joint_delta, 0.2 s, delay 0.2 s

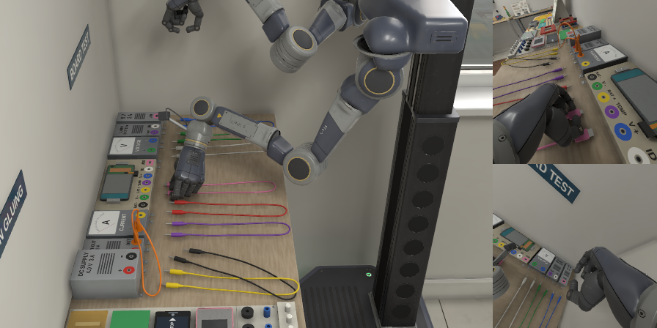R joints -51 88 51 93 -66 -98 -30, 538 -117 340, 0 0 -100, 100 0 0, 6, tips 17 32 106, 18 62 108, 6 43 74, -10 40 66, -21 39 60. L joints -12 33 -21 67 -32 -101 128, 570 146 1, 42 2 -91, 9 -100 2, 4, tips 18 -33 106, 18 -60 107, 7 -44 71, -10 -40 63, -21 -39 57. Torso joints 613. Base. Camera 422 1518 999, -3 -83 -55, -100 3 1

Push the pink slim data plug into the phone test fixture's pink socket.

R500500500501500500500501t500500500i499500500m500500501r500501500l501500500 L491447491579481461502496t500498499i501503499m500500498r500500498l500499498 B500500500
